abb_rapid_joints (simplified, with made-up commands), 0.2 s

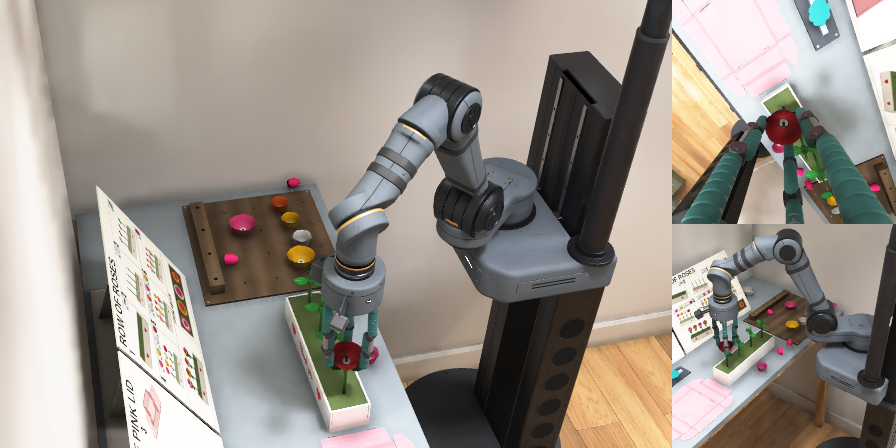R joints -41 6 18 106 -19 66 95, 458 290 151, 0 -1 -100, 98 21 0, 52. Torso joints 714. Base. Camera 821 1331 1332, -23 -74 -63, -96 27 5
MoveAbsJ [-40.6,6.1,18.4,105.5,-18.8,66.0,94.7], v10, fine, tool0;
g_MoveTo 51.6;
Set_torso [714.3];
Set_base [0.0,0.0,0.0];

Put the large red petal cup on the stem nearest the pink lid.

g_MoveTo 46.5;
Set_base [0.0,0.1,0.0];
